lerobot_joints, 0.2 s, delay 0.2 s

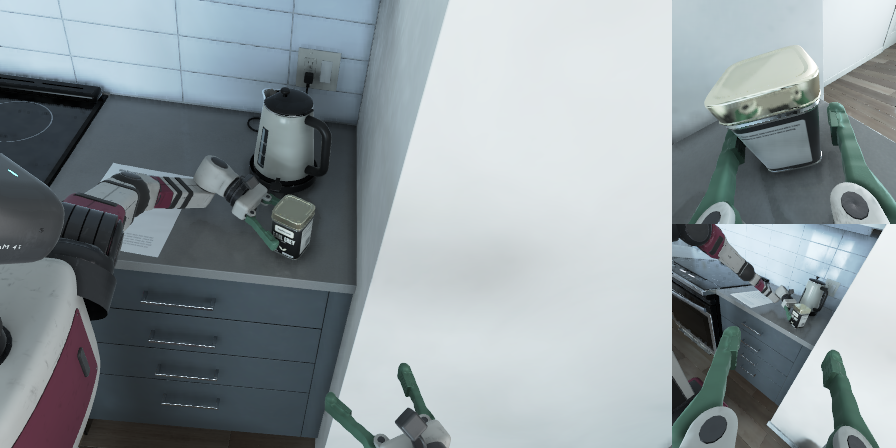R joints 67 2 32 -90 104 -87, 479 83 1157, -47 86 -21, 88 48 0, 100. L joints -18 61 45 -17 71 -118, 331 568 963, 86 -41 -30, -43 -90 0, 100. Torso joints 805. Camera 357 -281 1807, 7 72 -69, 99 3 13
{"right_j1.pos": 66.7, "right_j2.pos": 2.2, "right_j3.pos": 32.0, "right_j4.pos": -90.3, "right_j5.pos": 104.2, "right_j6.pos": -87.5, "right_grip.pos": 100, "left_j1.pos": -17.8, "left_j2.pos": 61.0, "left_j3.pos": 45.0, "left_j4.pos": -17.0, "left_j5.pos": 71.1, "left_j6.pos": -118.5, "left_grip.pos": 100, "t1.pos": 805.1}

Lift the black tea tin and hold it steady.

{"right_j1.pos": 66.8, "right_j2.pos": 2.2, "right_j3.pos": 32.0, "right_j4.pos": -90.3, "right_j5.pos": 104.2, "right_j6.pos": -87.5, "right_grip.pos": 100, "left_j1.pos": -17.4, "left_j2.pos": 61.1, "left_j3.pos": 44.4, "left_j4.pos": -17.8, "left_j5.pos": 71.3, "left_j6.pos": -118.1, "left_grip.pos": 60, "t1.pos": 805.1}
